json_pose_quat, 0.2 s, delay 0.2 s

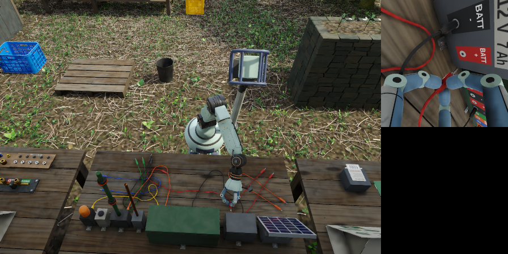R 641 119 51, 67 -15 -72, 39 -76 52, 10, tips 0 -14 132, 11 6 131, -12 7 132. Base. Camera 1261 -80 1359, -67 -2 -74, -3 100 0
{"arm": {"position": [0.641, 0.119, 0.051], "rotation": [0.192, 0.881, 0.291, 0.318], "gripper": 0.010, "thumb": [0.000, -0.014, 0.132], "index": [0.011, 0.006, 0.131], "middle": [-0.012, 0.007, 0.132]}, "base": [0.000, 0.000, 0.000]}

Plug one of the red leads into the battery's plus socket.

{"arm": {"position": [0.661, 0.128, 0.037], "rotation": [0.209, 0.887, 0.265, 0.316], "gripper": 0.000, "thumb": [0.000, -0.008, 0.129], "index": [0.005, 0.003, 0.128], "middle": [-0.004, 0.002, 0.127]}}
